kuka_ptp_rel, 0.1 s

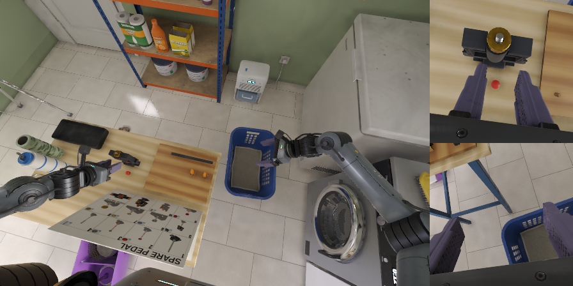R joints 50 40 -72 75 -57 12 -149, 498 -136 94, -3 65 -76, 99 -8 -11, 94. L joints 81 108 -131 128 -11 -25 -99, 293 455 143, 51 -1 -86, -3 -100 -1, 35. Torso joints 538. Base. Camera 214 13 845, 35 8 -93, 23 -97 0

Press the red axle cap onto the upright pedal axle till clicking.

R: PTP_REL {A1 0.07, A2 -0.01, A3 0.01, A4 -0.04, A5 -0.05, A6 0.02, A7 0.00}
L: PTP_REL {A1 -4.88, A2 -4.67, A3 -0.41, A4 -2.75, A5 6.38, A6 0.12, A7 0.37}
